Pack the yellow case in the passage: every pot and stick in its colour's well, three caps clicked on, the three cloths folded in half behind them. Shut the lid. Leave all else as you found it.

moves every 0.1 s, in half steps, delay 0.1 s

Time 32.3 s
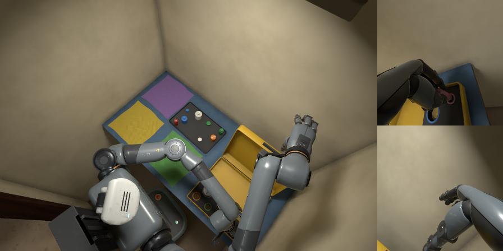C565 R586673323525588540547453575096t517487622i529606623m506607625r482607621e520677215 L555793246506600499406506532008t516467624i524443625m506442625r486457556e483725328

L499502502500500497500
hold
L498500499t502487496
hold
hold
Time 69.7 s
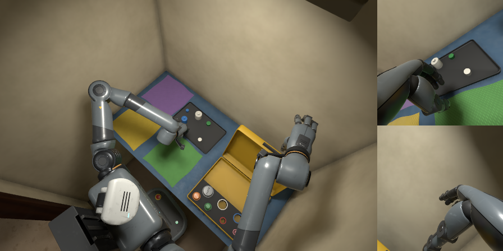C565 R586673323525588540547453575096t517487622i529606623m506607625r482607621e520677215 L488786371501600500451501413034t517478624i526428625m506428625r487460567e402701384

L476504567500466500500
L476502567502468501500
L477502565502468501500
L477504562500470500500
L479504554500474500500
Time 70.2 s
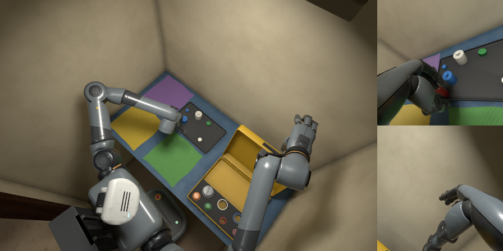C565 R586673323525588540547453575096t517487622i529606623m506607625r482607621e520677215 L481788391501600500482500402034t517478624i526428625m506428625r487460567e396703384

L483502546500478500500
L488500535500482500500e501496498
L491500522502488501500
L495500512502494501500
L498500506
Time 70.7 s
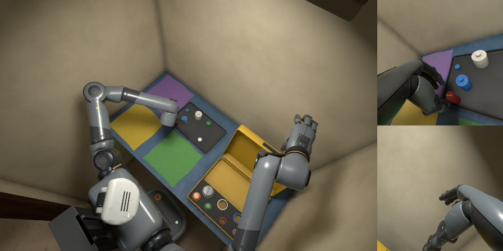C565 R586673323525588540547453575096t517487622i529606623m506607625r482607621e520677215 L478788399500600500496500400034t517478624i526428625m506428625r487460567e395703384

hold
hold
hold
L501504498
L503510500
L503518500
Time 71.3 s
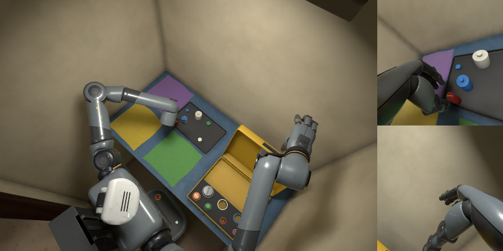C565 R586673323525588540547453575096t517487622i529606623m506607625r482607621e520677215 L478789399500600500497500400034t517478624i526428625m506428625r487460567e396704384

L503524500
L503530500
L501532498
L500530500
L500528500
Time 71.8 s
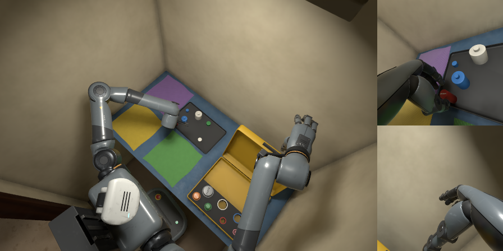C565 R586673323525588540547453575096t517487622i529606623m506607625r482607621e520677215 L478797400500600500497500400034t517478624i526428625m506428625r487460567e400706386

L500520500
L500512500
L498506499
hold
hold
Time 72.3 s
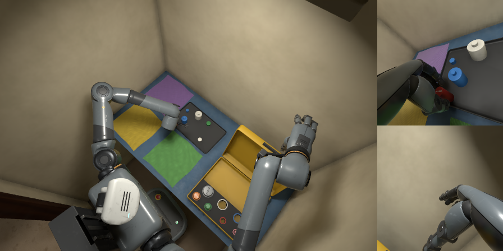C565 R586673323525588540547453575096t517487622i529606623m506607625r482607621e520677215 L478800399500600500497500400034t517478624i526428625m506428625r487460567e401707386

hold
Lt500494500i500504500m500506500
hold
Lt500495500i500505500m500506500
Lt500495500i500505500m500506500
Lt500496500i500505500m500506500
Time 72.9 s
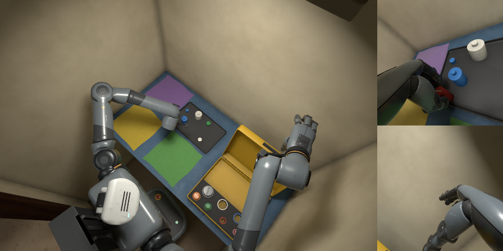C565 R586673323525588540547453575096t517487622i529606623m506607625r482607621e520677215 L478800399500600500497500400021t517472624i525434625m506435625r487460567e401707386

Lt500495500i500505500m500506500
Lt500497500i500505500m500506499
Lt500496499i500501500m500502499
Lt501490497i500503499m500504498r500500498
Lt501484495i500505498m500506497r500500497
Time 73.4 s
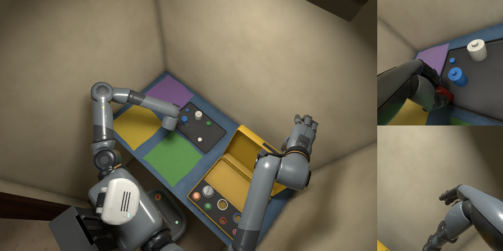C565 R586673323525588540547453575096t517487622i529606623m506607625r482607621e520677215 L478800399500600500497500400015t517469624i525437625m506439625r487460566e401707386

Lt501484494i499507497m500508496
Lt501484495i499509497m500509496r500500497
Lr500500497
Lr500500497
Lr500500497
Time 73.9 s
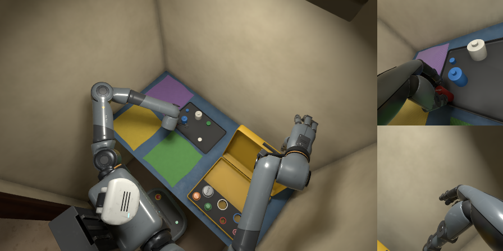C565 R586673323525588540547453575096t517487622i529606623m506607625r482607621e520677215 L478800399500600500497500400013t517468623i525437624m506440625r487460561e401707386

L500494500
L500486500r500499497
L500474500
L500460500
L503444497r500499499
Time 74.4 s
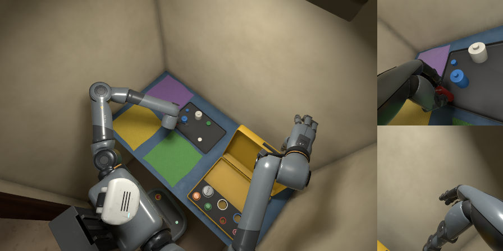C565 R586673323525588540547453575096t517487622i529606623m506607625r482607621e520677215 L478794400500600500497500400013t517468623i525437624m506440625r487459557e399705385

L504430490
L508436475499506502500
L516460455499516502500
L524482436500524500500e513484498
L530494423500528500500
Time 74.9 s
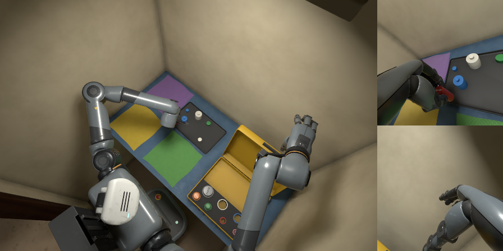C565 R586673323525588540547453575096t517487622i529606623m506607625r482607621e520677215 L481782392500600500489500401013t517468623i525437624m506440625r487458557e396702384

L533498417500530500500
L531500416500530500500
L531500413500530500500
L531500413498530499500
L531500416498530499500e552486495
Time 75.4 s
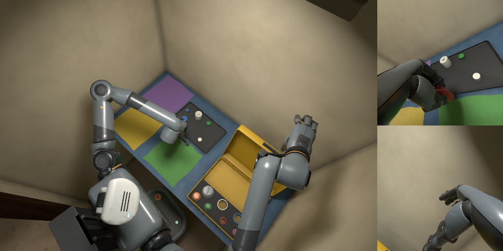C565 R586673323525588540547453575096t517487622i529606623m506607625r482607621e520677215 L490782367500600500459500409013t517468623i525437624m506440625r487458557e408699384

L531500416500530500500
L531500413499530502500
L533500414497530500500
L533500414498530499500
L533500414500532500500
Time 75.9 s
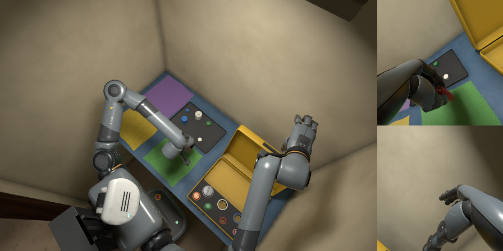C565 R586673323525588540547453575096t517487622i529606623m506607625r482607621e520677215 L498782347500600500438500421013t517468623i525437624m506440625r487458557e421697383

L536498414500532500500
L537500415498532499500e564494476
L537500415498532499500e562494472
L537500418498532499500
L537498418498532499500
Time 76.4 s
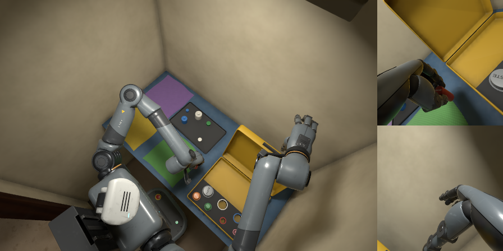C565 R586673323525588540547453575096t517487622i529606623m506607625r482607621e520677215 L509782322500600500416500446013t517468623i525437624m506440625r487458557e442696375

L537498418500532500500
L540500418500532500500
L540500418498532499500
L540500418498532499500
L540500421498532499500
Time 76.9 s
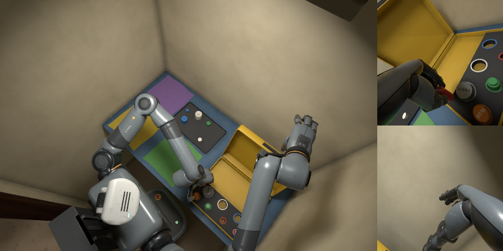C565 R586673323525588540547453575096t517487622i529606623m506607625r482607621e520677215 L519782300500600501404500473013t517468623i525437624m506440625r487458557e457698365

L542500419498534499500
L542500419498534499500
L543500421498534499500
L543498421498534499500
L543498421498534499500
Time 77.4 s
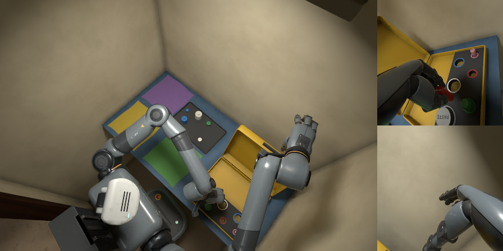C565 R586673323525588540547453575096t517487622i529606623m506607625r482607621e520677215 L530782280500600500400500501013t517468623i525437624m506440625r487458557e467702357

L542500422498532499500
L538504430498530499500
L532510443498526499500
L522522463498518499500
L512538481
